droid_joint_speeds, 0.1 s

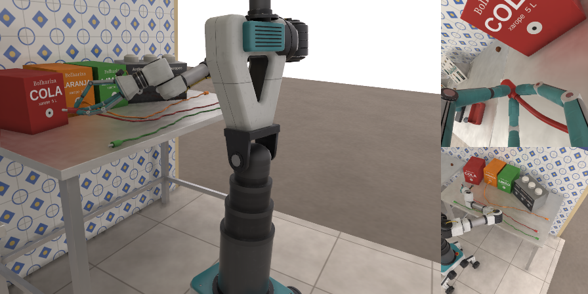R joints 88 27 -110 119 3 -31 -100, 543 242 913, 40 81 -43, -18 -38 -91, 10, tips 0 -14 198, 9 3 200, -9 4 199. Torso joints 266. Base. Camera -533 671 1178, 66 -67 -33, -70 -71 4

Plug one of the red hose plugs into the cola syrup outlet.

[0.01, -0.38, 0.03, 0.09, 0.17, -1.09, 0.30, 1.00, 0.000, 0.000, 0.000, 0.000, 0.000, 0.000, 0.000, 0.000, 0.000, 0.000, 0.000, 0.000, 0.00]
